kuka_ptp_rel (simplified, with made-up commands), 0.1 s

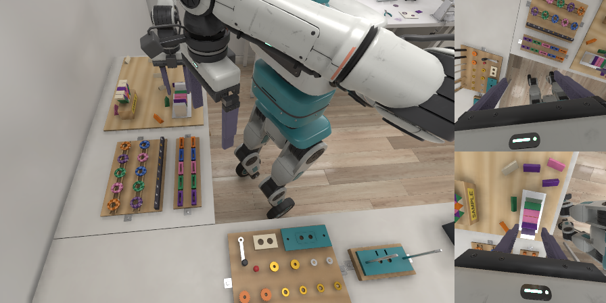R joints 113 62 -114 124 -83 79 -6, 375 -249 965, 2 4 -100, -91 41 0, 62. L joints 127 30 -99 93 -58 98 -117, 423 123 1168, 0 0 -100, 0 -100 0, 128. Torso joints 385. Base. Camera 569 419 1532, -30 -47 -83, -86 52 2

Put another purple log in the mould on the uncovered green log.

R: PTP_REL {A1 1.56, A2 3.39, A3 0.65, A4 1.71, A5 0.92, A6 2.74, A7 -2.79}
